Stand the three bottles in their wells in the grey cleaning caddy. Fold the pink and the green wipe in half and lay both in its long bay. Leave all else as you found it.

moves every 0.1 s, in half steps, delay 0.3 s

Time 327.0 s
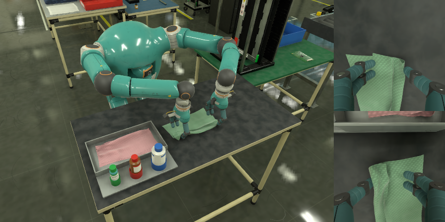C541 R516691437495599509453490588055t500463646i512535646m488535647e445630440 L558690459495599510546511412055t500537645i512465647m488465647e575634526

R515482476493498496500 L512480477493498496500
R508470489491498495500 L506470489493500496500
R499458502491500495500 L498460504493500496500
R492456511493500496500 L493456512493500496500
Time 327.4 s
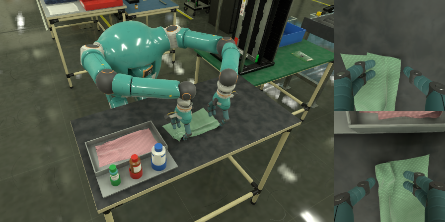C541 R519689433497600506453493588055t500463646i512535646m488535647e447629441 L561688454497600506547507412055t500537645i512465647m488465647e573633525

R492464516495500497500 L492464516495500497500
R495480509 L494480511
hold
R500500500500500500500 L501500498500500500500
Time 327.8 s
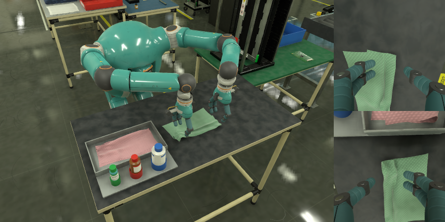C541 R519680433500600501452500588055t500463646i512535646m488535647e444624441 L560680455500600501547501412055t500537645i512465647m488465647e575629528

hold
L500500500
R500502500 L500502500t500504500i500496500m500496500
R501512498 L498514499t500506500i500493500m500493500
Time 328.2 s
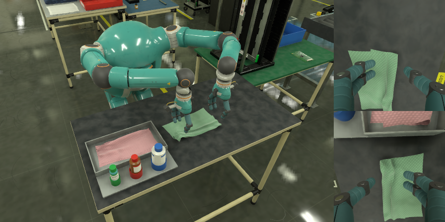C541 R518679434500600500453500588055t500463646i512535646m488535647e444624441 L560678456500600501547500412055t500537645i512465647m488465647e575628528

R504526497502500501500e506506501 L496528498502500501500
R505536498504500502500 L496540498504502502500
R507538499504502502500 L496544498
R505536498504502502500 L496540498502500501500
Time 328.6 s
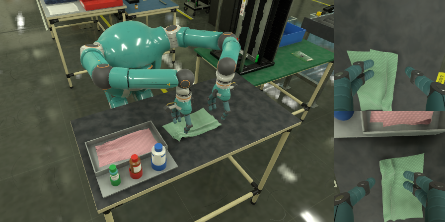C541 R518682434500600500453500588055t500463646i512535646m488535647e444625441 L559681456500600501547501412065t500542645i512459647m488459647e575630528

R503528499 L496530498502500501500
R502514501 L498518499
R502506501
hold
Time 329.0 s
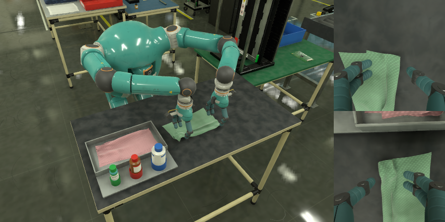C541 R520689433499600503453497588055t500463646i512535646m488535647e446629441 L559689455499600503547503412067t500543645i512458647m488458647e575634527

hold
L500500500
R498504499 L500506500499500502500
R498510499 L500510500
R500514500501500503500 L500514500
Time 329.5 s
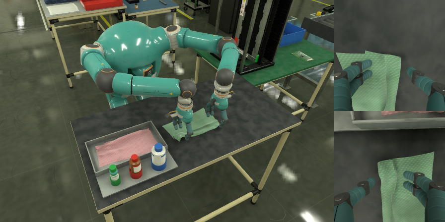C541 R520689434499600502453497588055t500463646i512535646m488535647e447629441 L559690455499600503547503412068t500543645i512458647m488458647e575634527

R500514500 L500514500502500501500
R500510500500500500500 L500512500
R500508500 L500508500
R500506500 L500506500
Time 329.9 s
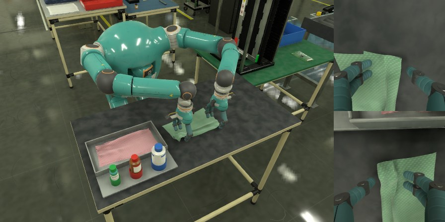C541 R520692434498600503453496588055t500463646i512535646m488535647e447630441 L559693455498600503547504412068t500543645i512458647m488458647e575636527

R500506500 L500506500
R500506500 L500506500
R500506500
R500506500 L500504500
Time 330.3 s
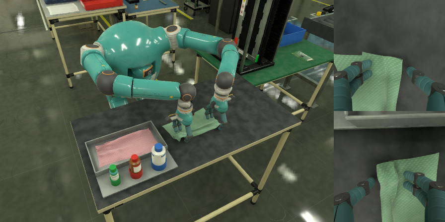C541 R520693433498600503453497588055t500463646i512535646m488535647e447631440 L559694455498600503547504412068t500543645i512458647m488458647e575636527

L500504500
hold
hold
Rt500505500i500495500m500495500 Lt500495501i500505500m500505500
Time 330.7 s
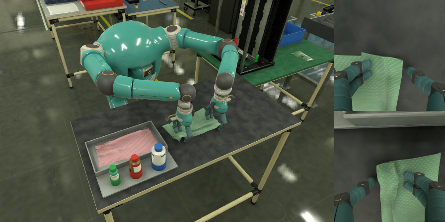C541 R520694433499600502453497588055t500463645i512535646m488535647e447632440 L558695455498600503547504412068t500543645i512458647m488458647e575637527

R502504496 L502504496500500500500t500495500
R503504495500500500500m500495500 L503504495498500499500t500495500i500505500
R503504495t500505500i500495500m500495500 L503504495t500495500i500505500m500505500
R503504495500500500500t500505500i500495500m500495500 L503504495t500495500i500505500m500505500
R503504495t500505500m500495500 L504504493t500495500m500505500
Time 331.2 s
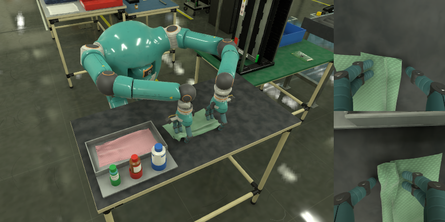C541 R520694433499600502454498589048t500466645i512531646m488531647e447632440 L559695455498600502547503412061t500540645i512461647m488462647e575637527

R503504495t500505500i500496500m500495500 L504504493t500495500i500505500m500505500
R503504495t500505500i500496500m500495500 L504504493t500495500i500505500m500505500
R503504495t500505500i500496500m500495500 L504504493t500495500i500505500m500506500
R503504495t500505500i500496500m500495500 L504504493t500495500i500505500m500506500
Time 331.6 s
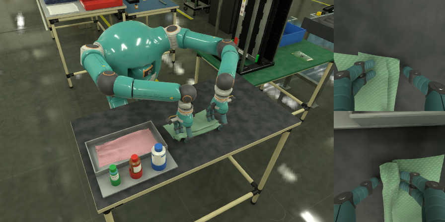C541 R521694432499600502454498589038t500471646i512527646m488526647e448632441 L559695454498600502547503412052t500534645i512465647m488466647e575637526

R503506495t500505500i500496500m500495500 L504504493t500495500i500505500m500506500
R503506495502500501500t500505500i500496500m500495500 L504504493t500495500i500505500m500506500
R503504495t500505500i500496500m500495500 L504504493t500495500i500505500m500506500
R503504495t500505500i500496500m500495500 L504504493t500495500i500506500m500506500
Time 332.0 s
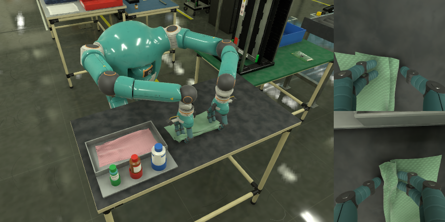C541 R521694430499600502454498589028t500476646i512522646m488521647e448632441 L560695452498600502547503412042t500529646i512468647m488472647e574637525

R503506495501500503500t500505500i500496500m500495500 L504504493502500501500t500495500i500506500m500506500
R503506495503500504500t500505500i500496500m500495500 L504504493t500495500i500506500m500506500
R503504495t500505500i500496500m500495500 L503504495t500495500i500506500m500507500
R503506495t500505500i500496500m500494500 L503504495t500495500i500506500m500507499
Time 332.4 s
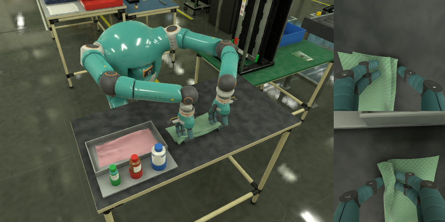C541 R522694429499600502454498589018t500481646i512518646m488515647e450633442 L561695451498600503547503412031t500524646i512474647m488477647e573637523

R502506496502500501500t500505500i500496500m500494500 L503506495t500495500i500506500m500507499
R502506496504500502500t500505500i500496500m500494500 L504504493502500501500t500495500i500506500m500506500
R503506495t500505500i500496500m500494500 L506504494t500495500i500506500m500505500
R503506495t500506500i500496501m500494500 L503506495t500495500i500506500m500505500
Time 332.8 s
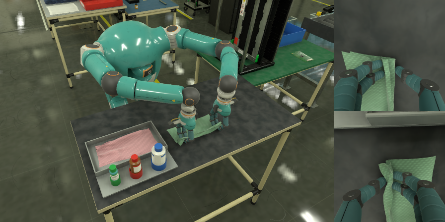C541 R523694428498600503454496589008t500486646i512513646m488510647e451633442 L561695450498600503547503412019t500519646i512480647m488485647e572637522

R502506496t500505500i500495500m500496499 L503506495502500501500t500495500i500506500m500506500
R502506496t500506500i500495500m500498499 L504506493t500495500i500506500m500506500
R502506496t500506500i500494500 L504506493504500502500t500494500i500506500m500506500
Rt500506500i500494500 L503506495t500494500i500506500m500506500
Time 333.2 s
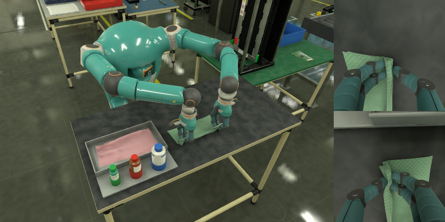C541 R523694427498600505454495588000t500491646i512509647m488507648e452634443 L562695449497600504547504412008t500514646i512486647m488491647e571637521

R501504498i500493499 L503506495t500494499i500506499m500507499
Rt500511494i500490495m500490496 Lt500493499i500507499m500503498
Rt500520489i500483492m500483493 Lt500492499i500507499m500503498
Rt500526484i500478488m500477489 L503506499t500498499
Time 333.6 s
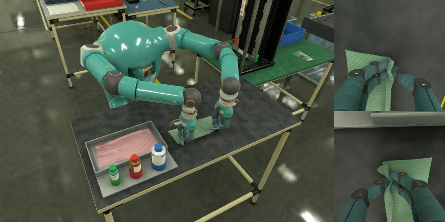C541 R523694427498600504454495589000t500494647i512508649m488508648e453634443 L562695448497600505547506412000t500509647i512491647m488493648e569637519

Lt500497499i500503499
Lt500488494i500510496m500511496
L501504498t500479489i500516492m500517492
Lt500474484i500520489m500522489
Lt500475485m500521489
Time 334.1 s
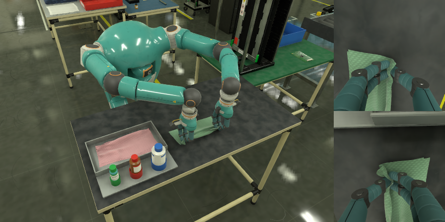C541 R523694427497600505454495589000t500495646i512507648m488507648e453634443 L562695447497600505547506412000t500508647i512493648m488493648e569637519

L503504499
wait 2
R499490497t500523486i500480490m500480490 L500488500t500478487i500517491m500519490
R499474497t500522488i500481491m500481491 L500474500t500479488i500516492m500518491
R500460500t500521489i500482492m500482492 L500460500t500480489i500515493m500517492
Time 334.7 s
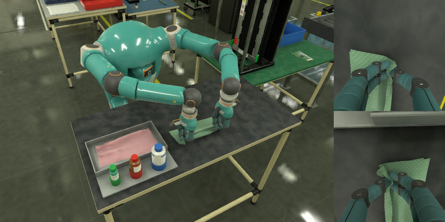C541 R523694427497600505454495588000t500495646i512507648m488507648e453634443 L563695447497600505547506412000t500506646i512494647m488493647e569637519

R499454502t500520489i500483492m500483492 L500454500t500481490m500516492
R500458500t500519489 L500456500t500482490i500514493
R501466498i500484492 L500466500t500482491m500515493
R500482500t500519490m500484493 L500482500
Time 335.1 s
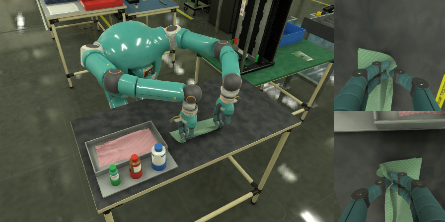C541 R523687427497600505454495589000t500495647i512506648m488507648e453630444 L563687447497600505547506412000t500506646i512494647m488493647e569634519

Lt500483491i500513494
Rt500518490
hold
R500496500498500499500i500485493 L500496500498500499500
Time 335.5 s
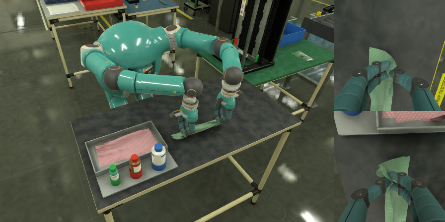C541 R523682427497600505454495589000t500495646i512506648m488506648e453628444 L563683447497600505547506412000t500506646i512494647m488493647e568632519

R497480505495500497500 L497480505493500496500
R494458511488500493500 L494458511488500493500
R491434518481500490500e459448492 L491432518482500491500
R484416521477500488500e451436494 L484416521477500488500
R473410517473500486500 L473408517473500486500
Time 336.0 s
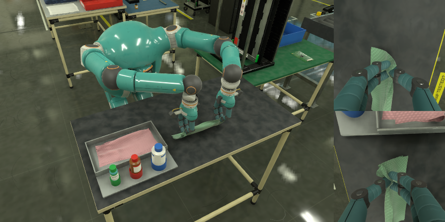C541 R523678428500600500454500589000t500495646i512506648m488506648e450625443 L562678448499600500547501412000t500506646i512494647m488493647e571629522

R458416507473500486500 L460414508473500486500
R435436486481500490500 L436438484479500489500
R415458464488500493500e404478481 L418460463486500493500
R403482449493500496500e395492481 L403482449493502496500
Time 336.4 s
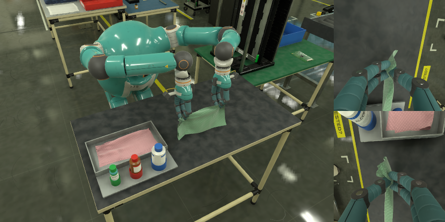C541 R517659431509598481455522587000t500495646i512506648m488506648e438613442 L557660451509598482546479413000t500506646i512494647m488493647e575620531

R398496444495500497500e393502484 L398494444495502497500
R399500442496500498500e395510490 L398500441
R399500442496502498500e398512496 L399500440495500497500
R398500441496502498500e402514502 L399502440495500497500
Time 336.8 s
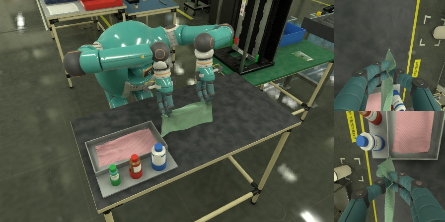C541 R497654422514595473456530585000t500495646i512506648m488506648e416610438 L537654442513596474544471415000t500506646i512494647m488493647e565616521

R398500441496500500500e402514509 L398500441495502497500
R398502441496500500500e407512517 L399500442495502497500
R399500442495502497500 L399500442494500499500
R403498444495502497500 L403500444494500499500
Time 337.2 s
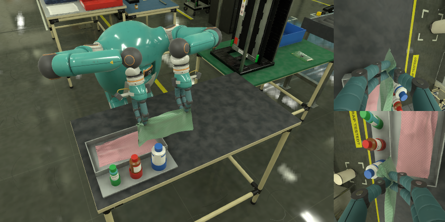C541 R475654409515594470457533584000t500495646i512506648m488506648e395613439 L515655429515595471543468416000t500506646i512494647m488493647e547615507

R410500448496500500500 L410498448495500497500
R428500460496500500500 L428500460
R453500473 L453500473496502498500
R480500487 L480500487
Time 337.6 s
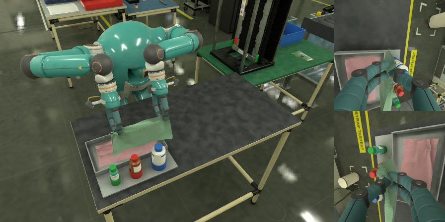C541 R454654398516593467458537583000t500495646i512506648m488506648e377616444 L494654417516593468542464417000t500506646i512494647m488493647e523615499

R496500495
hold
hold
hold
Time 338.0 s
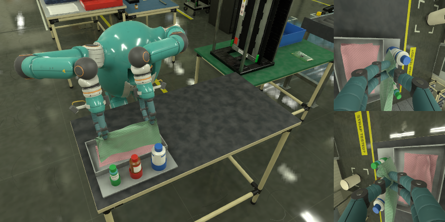C541 R448654394516593466458538582000t500495646i512506648m488506648e373617446 L488655414516593466541463417000t500506646i512494647m488493647e514616498

hold
hold
hold
hold
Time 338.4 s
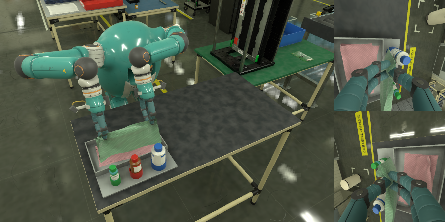C541 R448654394516593466458538582000t500495646i512506648m488506648e373617446 L488655414516593466541463417000t500506646i512494647m488493647e514616498

R497518505504500500500 L496518503504498502500
R494540508508500502500 L494538506509498505500
R490552511511500506500 L490552511512500507500
R490552515512500507500 L489552517512500507500
R488548523514500507500 L488548523514500507500
R486544527516500508500 L487542525514500507500
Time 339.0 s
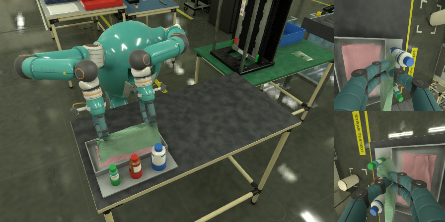C541 R447659395515594469457534584000t500495646i512506648m488506648e372619445 L487660415515594470543467416000t500506646i512494647m488493647e514619497

R484542526516500508500e497500501 L486542527514500507500
R486540527514500507500 L485542528514500507500
R486538527514500507500 L486540527516500508500
R486542527516500508500 L486540527516500508500
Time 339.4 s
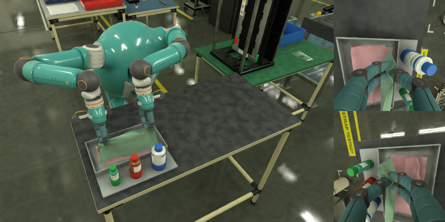C541 R444670401510597480456522587000t500495646i512506648m488506648e372620445 L484670420510598480544478413000t500506646i512494647m488493647e516624496

R486540527514500507500 L486540527514500507500
R486540527514500507500 L488542527514500507500
R487536525513500505500m500485493 L489536526514500507500
R490532519511500506500 L489530521511500506500
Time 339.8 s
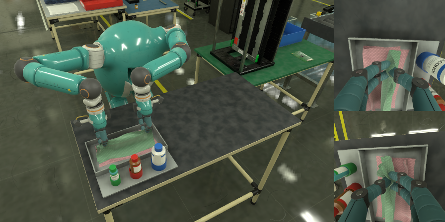C541 R441678406504599490455510589000t500495646i512506648m488506648e372622445 L481679426504600491545490411000t500506646i512494647m488493647e518629495

R493518512507500504500 L492518511507500504500
hold
hold
L500500500
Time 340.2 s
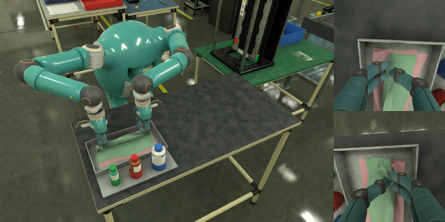C541 R438686412500600499455501589000t500495646i512506648m488506648e372623444 L478686432500600500545500411000t500506646i512494647m488493647e519633494

Rt500518491 L500500500498500499500m500514494
Rt500510494i500492495m500492495 Lt500491495i500506496m500508496
Rt500495498i500504498m500504498 Lt500504498i500495498m500496498
Rt500485499i500513499m500512499 Lt500514499i500487499m500488499
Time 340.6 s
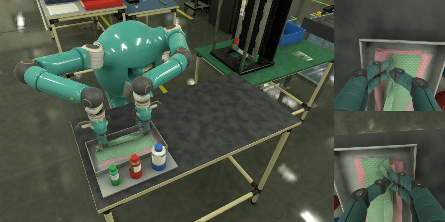C541 R438686412500600500455500589000t500495646i512506648m488506648e372623444 L478686432499600500545501411000t500506646i512494647m488493647e519633494

Rt500483500i500514500m500514500 Lt500516500i500486500m500486500
hold
Rt500495500i500505500m500505500 Lt500505501i500495501
Lm500498500
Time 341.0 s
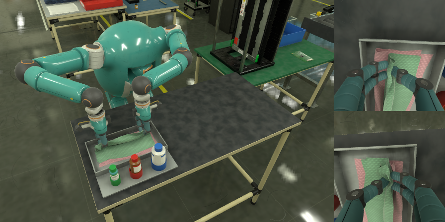C541 R438686412500600500455500589014t500483645i512515647m488515646e372623444 L478686432500600500545500411014t500516645i512485646m488485646e519633494

hold
hold
hold
hold
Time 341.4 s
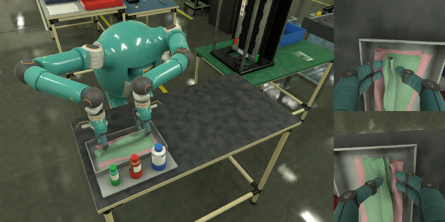C541 R438686412500600500455500589024t500478645i512520647m488520646e372623444 L478686432500600500545500411025t500522646i512480647m488480647e519633494

R500498500 L500498500
R499486502 L499484502
R498470504 L498470504
R495458504 L496458507
R495452509 L494452511
R493448514 L493448514
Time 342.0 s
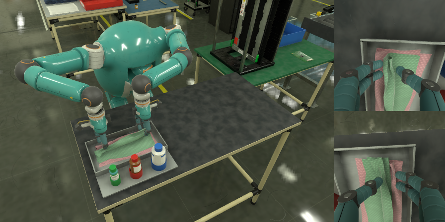C541 R438683412500600500455500589024t500478645i512520647m488520646e371622445 L478683432500600500545500411025t500521646i512480647m488480647e519632495

R490442519 L490444519
R485428528 L484430530
R481418535 L480416537
R480416537 L479414539
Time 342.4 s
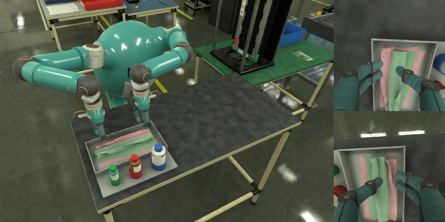C541 R437671415500600500455501589024t500478645i512520647m488520646e370620447 L477672435500600500545500411025t500521646i512480647m488480647e519625496

R481420535500500500500 L481420535
R486438527e494484511 L486440527
R491460518e498486508 L491460518
R495482509 L495480509
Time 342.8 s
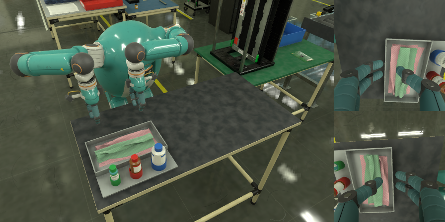C541 R433654423501600499455501589024t500478645i512520647m488520646e367617450 L473654443500600500545500411025t500521646i512480647m488480647e519616498

R499494502
hold
hold
R509516491502500501500t500498500i500503500m500503500 L507516490500500504500t500503500i500497500m500497500
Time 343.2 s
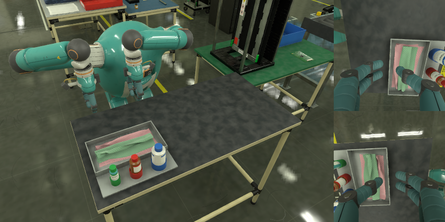C541 R432648425501600499455501589024t500478645i512520647m488520646e366615451 L471649445500600500545500411025t500521646i512480647m488480647e519613499

R520534479505500503500 L515534476502500510500
R532552465510500507500t500498500 L525554461504498518500m500498500
R540566455512500507500 L530566452504498522500
R541572452514500507500 L533574447504498522500
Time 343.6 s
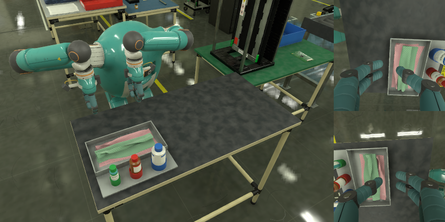C541 R433651423500600501454499589028t500477645i512522647m488522646e368616449 L473652443496600500545502411028t500523646i512478647m488478647e520615498

R541572452514500507500 L532574449504500522500
R539568457512500507500 L529570454503500524500
R534564461511502506500e557518474 L526562459504498522500
R526552473507502504500e543512482 L518552471503498515500
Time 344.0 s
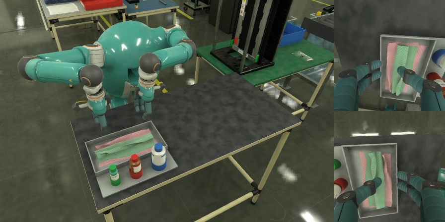C541 R442666413494599512455486588029t500476645i512523647m488523646e381619441 L479667433480598504545513412030t500524646i512477647m488477647e522626496

R516544483504500502500 L510544481501500507500
R507540490 L507542488
R506540494 L505540491
R503538495 L503540495
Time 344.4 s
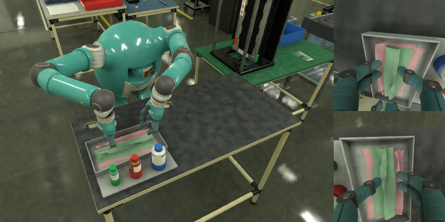C541 R447678407491598518456479587029t500476645i512523647m488523646e390622437 L482679426468594507544521413030t500524646i512477647m488477647e518634494

R502534496 L502534496
R501520498 L500520500
L500506500
hold
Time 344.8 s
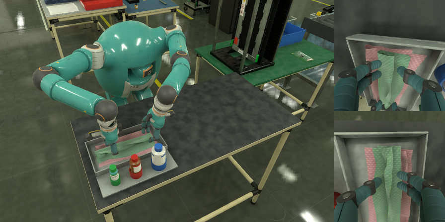C541 R448686406491598518456479587030t500476645i512523647m488523646e391626436 L483687425468594506543521412030t500524646i512477647m488477647e517638494

hold
R500500500
R500504500 L500504500
R499508502 L500508500
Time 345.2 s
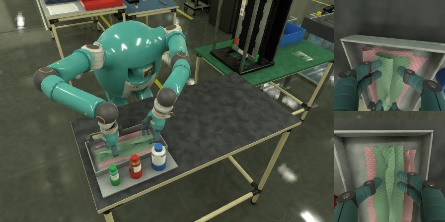C541 R448687406491598518456480587030t500476645i512523647m488523646e391626436 L483688425468594506544521412030t500524646i512477647m488477647e517639494

R499510502 L500510500
R500508500 L500506500
R500506500 L500504500
L500504500
R499502502
